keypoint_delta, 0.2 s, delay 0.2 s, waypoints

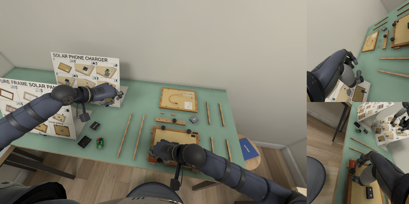R 30 625 164, -1 100 2, -87 -2 49, 33, tips 15 23 124, 24 71 125, 6 71 126, -10 41 65, -21 39 59. L -184 488 390, 12 94 32, -83 27 -49, 10, tips 18 -29 106, 18 -65 107, 7 -43 74, -10 -40 66, -21 -39 59. Base. Camera 678, 0 79 62, 100 0 0

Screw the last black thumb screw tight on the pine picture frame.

R516484514494503521488493527t500500500i500500500m500500500r500500500l499500500 L500500500497501497504499502t500501500i500500500m500499499r500499499l500500500 B500500499
